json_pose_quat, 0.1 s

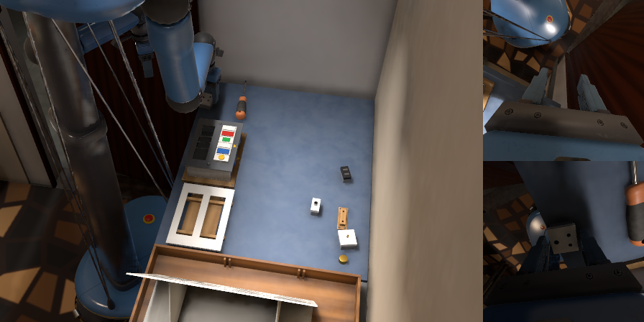R 348 71 857, 0 0 -100, 55 -84 0, 56. L 216 223 947, 0 0 -100, 36 93 0, 53. Base. Camera -441 -1192 2214, 39 53 -75, 80 -60 0
{"right": {"position": [0.348, 0.071, 0.857], "rotation": [0.001, 0.959, 0.285, -0.001], "gripper": 0.056}, "left": {"position": [0.216, 0.223, 0.947], "rotation": [0.002, -0.183, -0.983, 0.000], "gripper": 0.053}, "base": [0.000, 0.000, 0.000]}

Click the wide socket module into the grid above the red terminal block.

{"right": {"position": [0.348, 0.070, 0.854], "rotation": [0.000, 0.959, 0.285, 0.001]}, "left": {"position": [0.215, 0.223, 0.948]}}
